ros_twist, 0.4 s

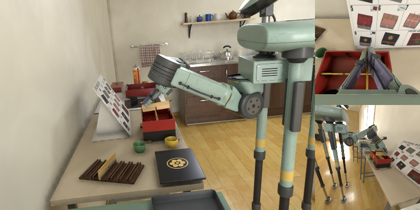R 637 -227 946, 72 10 -69, 14 -99 0, 3. Base. Camera 506 981 1290, 6 -96 -28, -100 -5 -7

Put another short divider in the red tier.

twist: {linear: {x: 0.010, y: 0.001, z: -0.012}, angular: {x: 0.02, y: -0.01, z: 0.00}}
gripper: {position: 0.000}
cmd_vel: {linear: {x: 0.000, y: 0.000}, angular: {z: 0.000}}
